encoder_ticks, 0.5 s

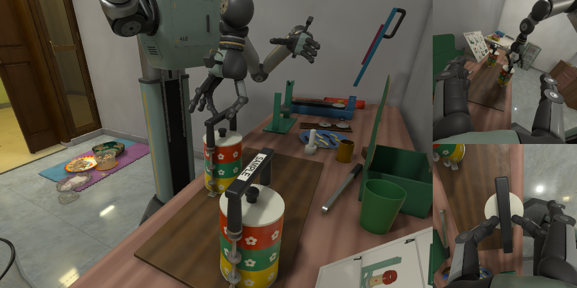R joints 128 25 -131 113 -69 21 -30, 489 -210 929, -1 -21 -98, -95 -29 7, 21, tips 0 -19 144, 23 79 145, 0 19 146, -23 78 145. L joints -3 39 30 130 -70 27 166, 437 191 1062, 36 -93 -7, -89 -36 28, 126, tips 0 76 145, 23 -74 147, 0 -74 147, -23 -74 147. Torso joints 661. Camera 904 -617 1107, -67 62 -41, 69 73 -2
3504,2332,558,3330,1264,2289,1708,21,0,-19,144,23,79,145,0,19,146,-23,78,145,2019,2492,2392,3530,1248,2358,3937,126,0,76,145,23,-74,147,0,-74,147,-23,-74,147,661

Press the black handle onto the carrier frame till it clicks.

3590,2361,601,3378,1208,2363,1709,32,0,-25,145,23,101,130,0,24,147,-23,101,130,2019,2492,2392,3531,1248,2359,3937,126,0,76,145,23,-74,147,0,-74,147,-23,-74,147,661
